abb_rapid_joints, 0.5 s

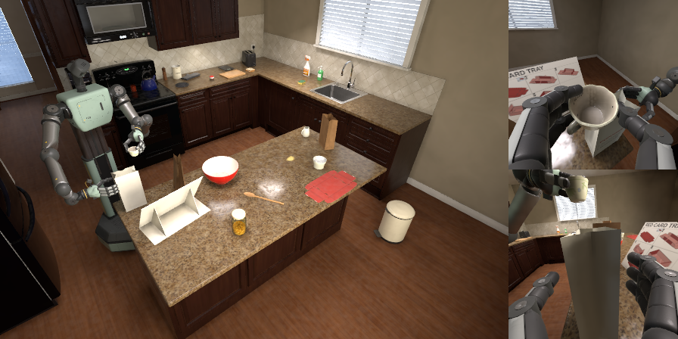R joints 62 37 -69 31 -64 76 98, 671 -255 1139, 26 97 -1, 97 -26 -1, 99, tips 0 -60 145, 23 56 147, 0 56 147, -23 56 147. L joints 40 0 -12 99 -65 -48 141, 683 -65 1305, 64 -67 -37, -72 -69 0, 55, tips 0 37 145, 23 -23 145, 0 -36 147, -23 -29 146. Torso joints 924. Base. Camera 2263 -851 2303, -50 64 -59, 79 61 0
T_ROB_R: MoveAbsJ [61.7,37.4,-68.7,30.7,-64.5,75.9,97.6], vmax, fine, tool0;
T_ROB_R: g_MoveTo 98.8;
T_ROB_R: Set_thumb [0.0,-60.1,145.2];
T_ROB_R: Set_index [23.0,56.5,146.6];
T_ROB_R: Set_middle [0.0,56.5,146.7];
T_ROB_R: Set_ring [-23.0,56.5,146.7];
T_ROB_L: MoveAbsJ [39.6,0.1,-12.2,99.4,-64.7,-48.4,141.3], vmax, fine, tool0;
T_ROB_L: g_MoveTo 55.3;
T_ROB_L: Set_thumb [0.0,37.4,144.5];
T_ROB_L: Set_index [23.0,-23.4,145.4];
T_ROB_L: Set_middle [0.0,-35.5,147.0];
T_ROB_L: Set_ring [-23.0,-29.4,146.3];
Set_torso [923.6];
Set_base [0.0,0.0,0.0];

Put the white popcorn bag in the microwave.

T_ROB_R: MoveAbsJ [59.4,31.4,-55.9,29.6,-70.7,63.0,92.8], vmax, fine, tool0;
T_ROB_R: g_MoveTo 94.7;
T_ROB_R: Set_thumb [0.0,-56.6,145.2];
T_ROB_R: Set_index [23.0,55.0,146.7];
T_ROB_R: Set_middle [0.0,55.0,146.7];
T_ROB_R: Set_ring [-23.0,55.0,146.7];
T_ROB_L: MoveAbsJ [41.8,13.2,-10.7,106.6,-75.3,-35.3,156.0], vmax, fine, tool0;
T_ROB_L: g_MoveTo 40.7;
T_ROB_L: Set_thumb [0.0,27.2,142.9];
T_ROB_L: Set_index [23.0,-23.3,145.4];
T_ROB_L: Set_middle [0.0,-23.9,145.1];
T_ROB_L: Set_ring [-23.0,-23.0,145.2];
Set_torso [924.7];
Set_base [0.0,0.2,0.0];
